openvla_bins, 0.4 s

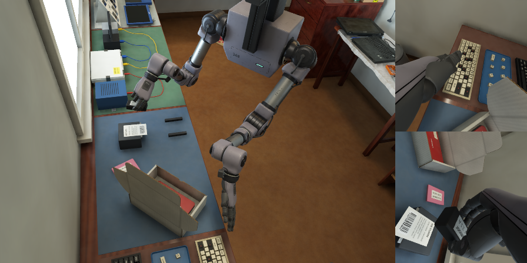R -284 -128 1413, -58 52 63, -6 74 -67, 36, tips 16 21 124, 23 72 125, 5 72 125, -12 42 56, -28 40 50. L 49 293 1123, -73 57 37, -58 -81 9, 29, tips 55 -104 74, 30 -143 97, 5 -153 102, -20 -145 97, -44 -120 88. Base. Camera 1989, 7 -66 -75

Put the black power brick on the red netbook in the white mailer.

128 128 128 128 128 128 56 127 128 128 128 128 128 128 128 128 128 129 128 128 128 128 128 128 128 128 128 128 78 128 128 128 128 128 128 128 128 128 128 128 128 128 128 128 131 123 145
